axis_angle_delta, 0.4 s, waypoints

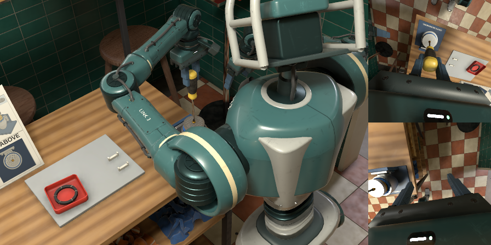R 447 -300 189, 28 3 -96, 8 -100 -1, 86. L 439 -91 310, -2 0 -100, -6 100 0, 29. Base. Camera -403 612 1172, 57 -45 -69, -66 -75 -5

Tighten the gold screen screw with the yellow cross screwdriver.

right position: 0.0 0.0 0.0
left position: -0.1 -0.2 -0.2; rotation: 0.00 0.00 -1.00 51.6; gripper: 0.0
base: 0.0 0.0 0.0
